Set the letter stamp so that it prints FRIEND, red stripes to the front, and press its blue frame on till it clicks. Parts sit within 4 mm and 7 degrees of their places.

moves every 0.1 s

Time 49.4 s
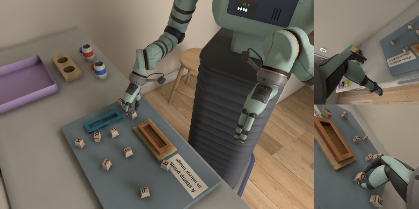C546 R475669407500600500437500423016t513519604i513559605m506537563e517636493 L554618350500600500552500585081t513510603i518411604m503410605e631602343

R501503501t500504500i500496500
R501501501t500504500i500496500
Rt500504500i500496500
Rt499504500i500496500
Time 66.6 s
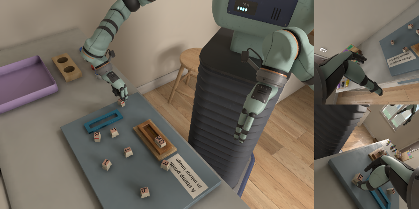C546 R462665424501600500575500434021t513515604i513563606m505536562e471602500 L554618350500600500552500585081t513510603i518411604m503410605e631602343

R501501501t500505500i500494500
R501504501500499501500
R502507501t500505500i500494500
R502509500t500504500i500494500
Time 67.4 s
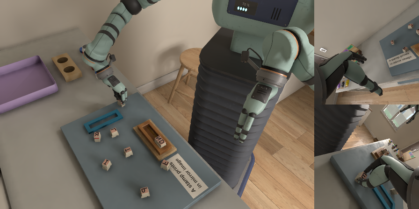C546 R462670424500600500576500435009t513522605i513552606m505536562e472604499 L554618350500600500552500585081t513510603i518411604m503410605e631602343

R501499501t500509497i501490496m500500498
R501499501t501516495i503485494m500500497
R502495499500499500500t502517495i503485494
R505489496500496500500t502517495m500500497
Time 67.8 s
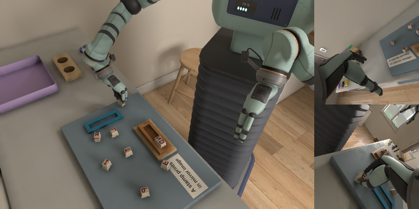C546 R462669423500600500577500436008t513523604i514551605m505536560e472604499 L554618350500600500552500585081t513510603i518411604m503410605e631602343

R514479484500486500500i502485494
R523471471500475500500m500500497
R532471459500466500500
R538476451500459500500
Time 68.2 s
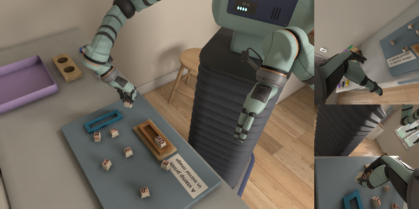C546 R473658409500600500596500473008t513523604i514551605m505536557e466602486 L554618350500600500552500585081t513510603i518411604m503410605e631602343

R540485448500456500500m500500497
R540493448500456500500
R540500449500458500500
R537504454500461500500m500501498e527503422
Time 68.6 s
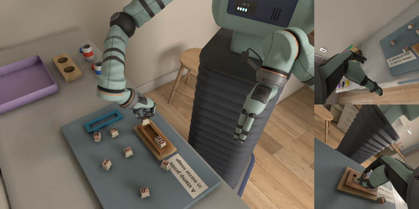C546 R489657389500600500595500530008t513523604i513551605m505536554e469603450 L554618350500600500552500585081t513510603i518411604m503410605e631602343

R527509467499471500500
R517513481499483500500
R508510492499492501500
R502504499
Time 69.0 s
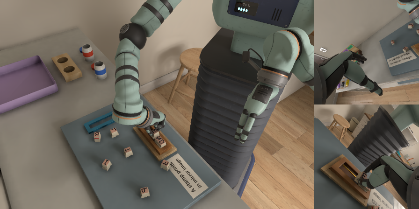C546 R497662379500600500581500558008t513523604i513551605m505537553e478605434 L554618350500600500552500585081t513510603i518411604m503410605e631602343

hold
hold
hold
hold
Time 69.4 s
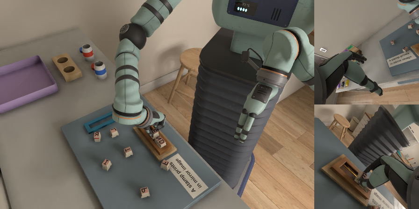C546 R497662379500600500581500558008t513523604i513551605m505537553e478605434 L554618350500600500552500585081t513510603i518411604m503410605e631602343

hold
hold
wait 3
R500499502
hold
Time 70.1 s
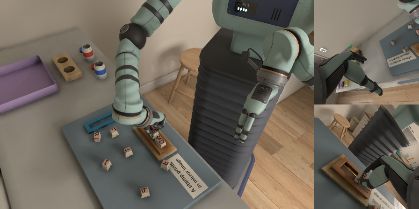C546 R497663379500600500582500558008t513523604i513551605m505537553e478605434 L554618350500600500552500585081t513510603i518411604m503410605e631602343

hold
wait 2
R503499500501501500500
R504500500501502500500
R503502500
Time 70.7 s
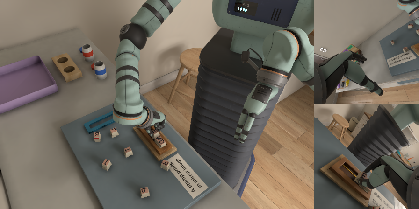C546 R497663379500600501582500557008t513523604i513551605m505537553e479605434 L554618350500600500552500585081t513510603i518411604m503410605e631602343

R501504501
R500504501
R501504501
R502505500
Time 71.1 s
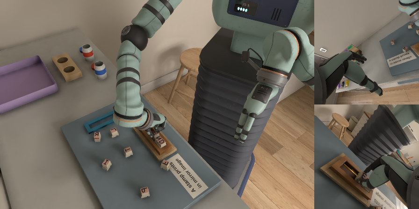C546 R497665379500600501583500556008t513523604i513551605m505537553e480607433 L554618350500600500552500585081t513510603i518411604m503410605e631602343

R501503500
R501502500
R501501500
hold
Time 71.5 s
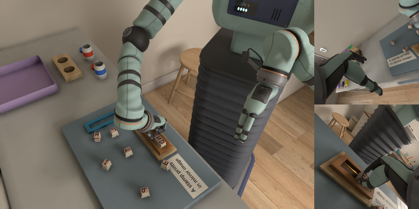C546 R498667379500600501583500556008t513523604i513551605m505537553e481607433 L554618350500600500552500585081t513510603i518411604m503410605e631602343

hold
hold
Rt502509498i501493498
R501498501t500499500i500499500
Ri500501500
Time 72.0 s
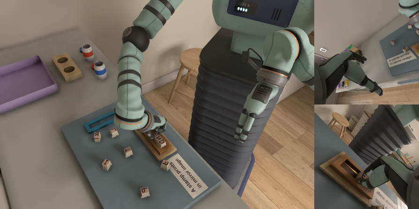C546 R498667379500600501583500556009t513522604i513552605m505537553e481607433 L554618350500600500552500585081t513510603i518411604m503410605e631602343

Rt500498500i500501500
Rt500498500i500502500
R500498501t500498500i500502500
R500494501t500493500i500509500m500500502
R499489500499502500500t500495500m500499506
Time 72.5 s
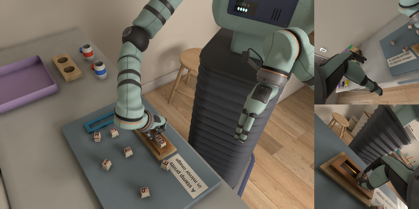C546 R498666379500600501583500556015t513519604i513556605m505537553e480607433 L554618350500600500552500585081t513510603i518411604m503410605e631602343

R495483497499511500500t500497500m500498506
R490480494500521500500m500499506
R482485490500533500500m500500504
R477493487500543500500m500501503
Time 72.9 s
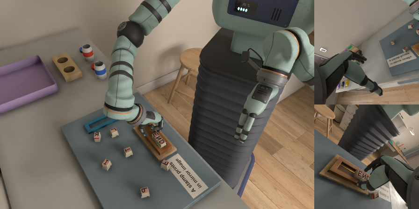C546 R493659375500600500596500529021t513516604i513562605m505536561e476604437 L554618350500600500552500585081t513510603i518411604m503410605e631602343

R475497485500547499500
R475498485499548500500
R475499485499549501500
R475499485499549500500
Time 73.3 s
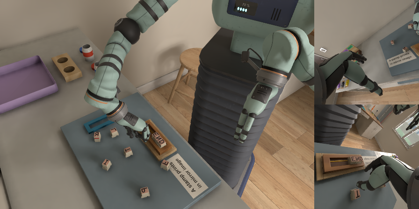C546 R482659368500600501591500458021t513516604i513562605m505537562e472606446 L554618350500600500552500585081t513510603i518411604m503410605e631602343

R475499485499548500500
R475499485499548501500
R475499484499549501500
R475499484499549501500e503506505
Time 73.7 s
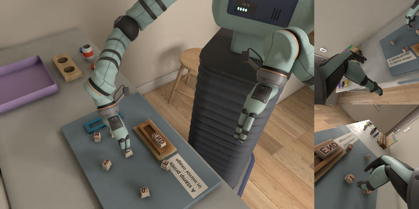C546 R471659361500600501539501408021t513516604i513562605m505537562e471608453 L554618350500600500552500585081t513510603i518411604m503410605e631602343

R475499484499548501500e507508498
R477502485499546501500e511510491
R481508488499539501500
R486514491499530501500
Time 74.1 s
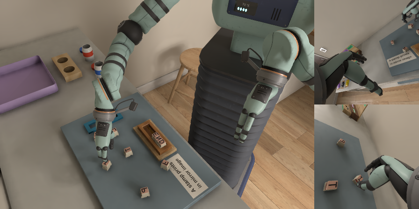C546 R460661355501600500474500403021t513516604i513562605m505537562e475611450 L554618350500600500552500585081t513510603i518411604m503410605e631602343

R493513495500517501500
R498509499500507501500
hold
hold
